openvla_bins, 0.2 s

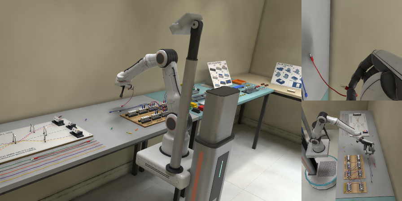R -160 -98 2210, 49 24 84, -79 -27 54, 0, tips 25 55 155, 27 76 157, 9 64 88, -15 61 79, -32 59 72. Base. Camera 785, 12 -94 -31

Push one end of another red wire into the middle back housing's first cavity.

155 148 119 130 148 131 0 128 128 128 128 128 128 128 128 128 128 128 128 128 128 128 128 128 128
